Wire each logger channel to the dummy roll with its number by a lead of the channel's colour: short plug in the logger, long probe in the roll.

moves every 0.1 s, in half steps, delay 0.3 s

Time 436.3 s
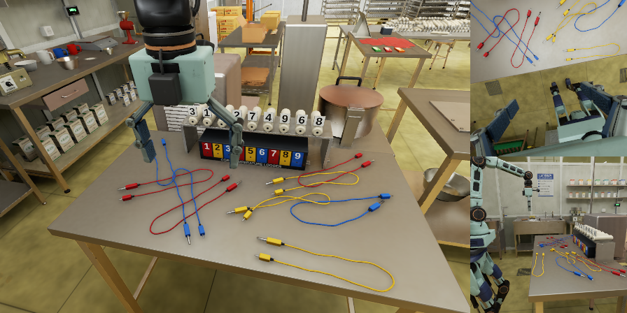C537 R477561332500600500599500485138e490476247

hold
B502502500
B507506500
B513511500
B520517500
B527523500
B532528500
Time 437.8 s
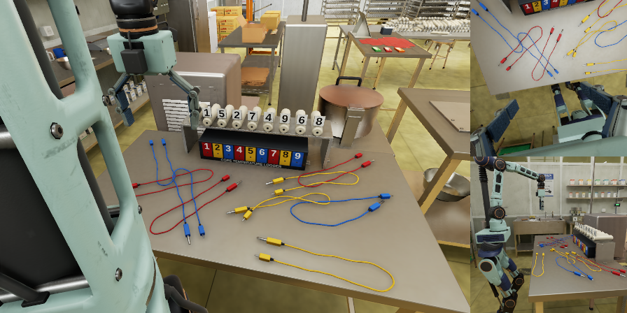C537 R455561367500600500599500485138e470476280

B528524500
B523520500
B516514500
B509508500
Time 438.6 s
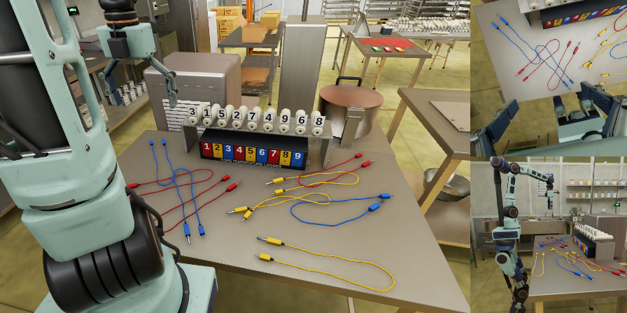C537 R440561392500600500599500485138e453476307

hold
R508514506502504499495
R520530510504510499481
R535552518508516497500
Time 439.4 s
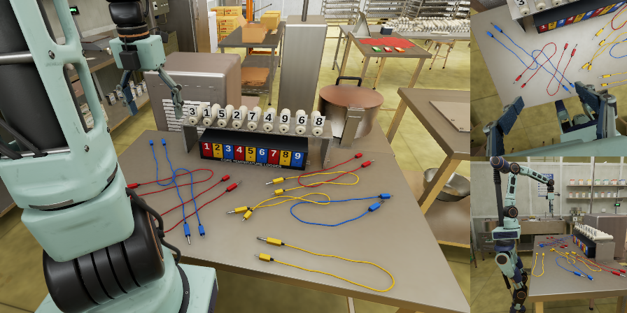C537 R447572395502600505597500474113e453476309

R561592532515528495475
R559590533515528493500
R559588533514528491476
R559588533512528492500
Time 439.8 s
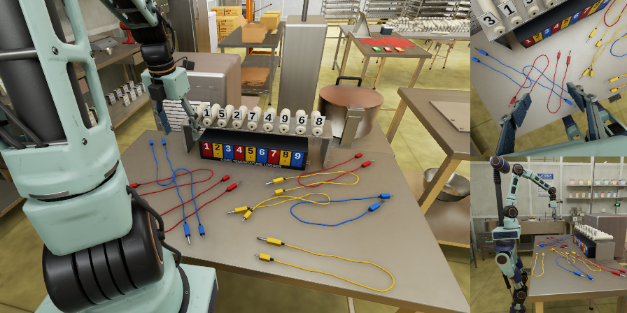C537 R460591402507599513589500455082e451478318

R561590532512528492475
R561590532514528491500
R559590531511528490481
R549588528510524491500
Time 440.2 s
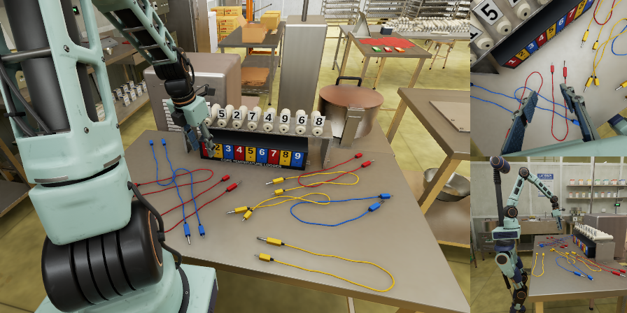C537 R473611409516597518578499437051e448484333

R537580524508518493500
R523564511505510496500
R508544506
R501522502502500499500
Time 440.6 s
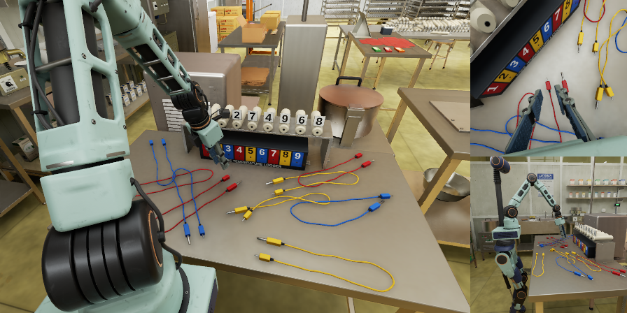C537 R484630415525594521565499424032e443496349

hold
hold
hold
hold
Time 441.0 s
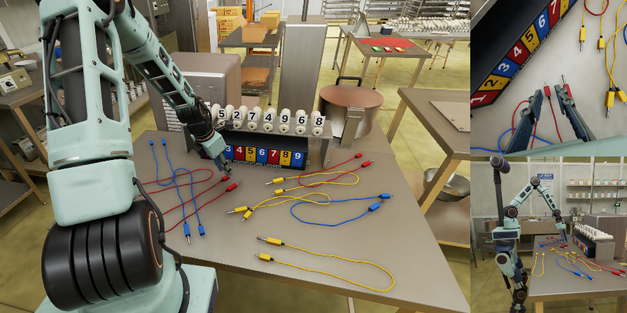C537 R485636415526594522564500423032e443500354

R497504499
R497508497500502500500
R497510497
R497508497
R497510499
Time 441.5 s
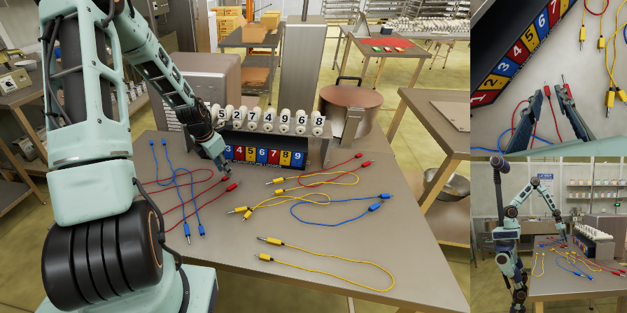C537 R485636415526594522564500423032e443500354

R498510501
R500512500
R500512500
R500512500
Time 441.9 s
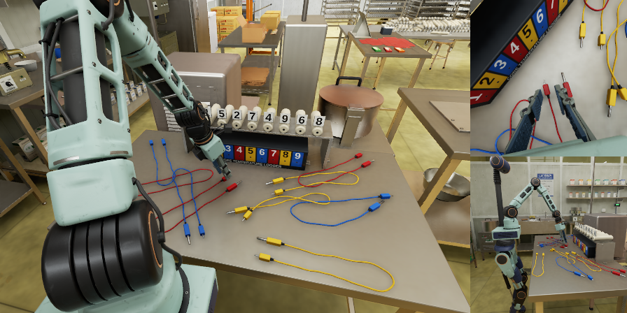C537 R484638415527594522563500423032e442501355

R500510500
R500510500
R500512500
R500512500
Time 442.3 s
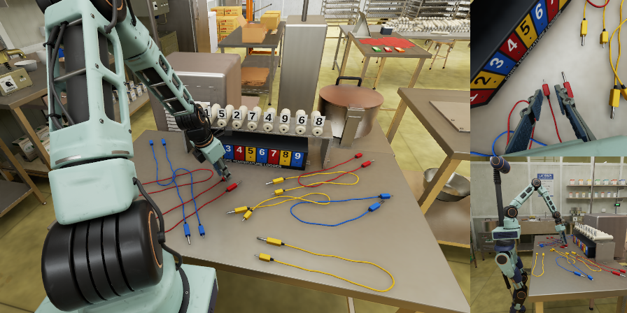C537 R484641415527594521563500423032e442503357

R500512500
R500512500
R500512500
R500510500
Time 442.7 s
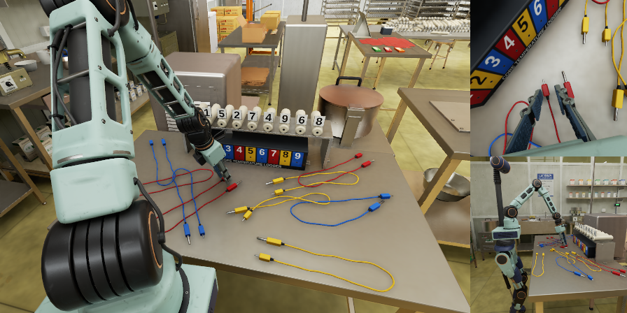C537 R485644415527594521563500423032e442505358

R500510500
R500500500
hold
hold
